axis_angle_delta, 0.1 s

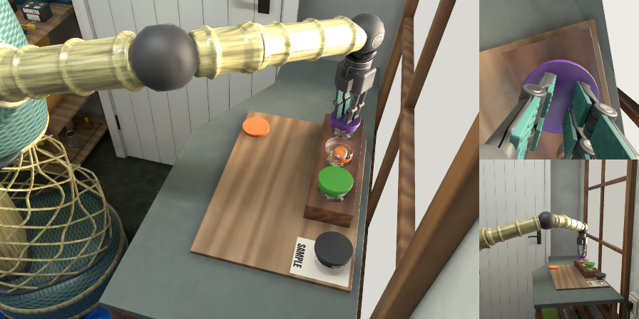R 920 -500 924, 2 0 -100, 31 -95 1, 20. Camera 302 -1176 1631, 29 64 -71, 91 -41 1

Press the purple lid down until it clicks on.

position: 0.0 -0.1 -2.6; rotation: 0.49 0.86 0.15 0.4; gripper: 2.0
